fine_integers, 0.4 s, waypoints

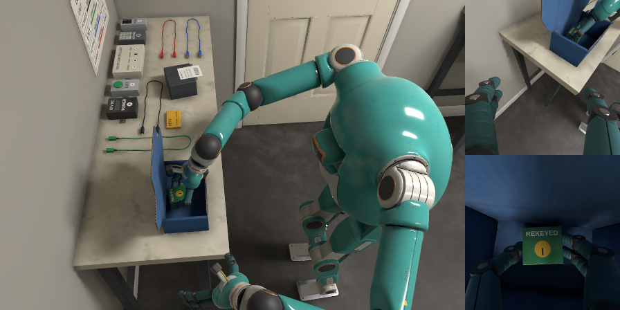R 614 46 46, 43 5 -90, 13 -99 1, 52, tips 0 -35 145, 12 35 146, -12 34 146. L 538 347 126, 47 -57 -67, -77 -63 -1, 126, tips 0 75 145, 12 -74 147, -12 -74 147. Base. Camera 520 691 1047, -7 -62 -78, -100 10 1
61418,4558,4593,-30394,-2057,-6917,5218,0,-3482,14531,1151,3457,14626,-1152,3434,14638,53815,34705,12570,23480,-11145,10406,12610,0,7512,14545,1152,-7406,14655,-1152,-7404,14656,0,0,0

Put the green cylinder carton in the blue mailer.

61421,4608,3516,-30377,-2071,-6925,5550,0,-3722,14533,1151,3685,14638,-1152,3662,14648,53808,34693,12538,23478,-11142,10404,12610,0,7515,14543,1152,-7411,14652,-1151,-7410,14652,12,-25,2
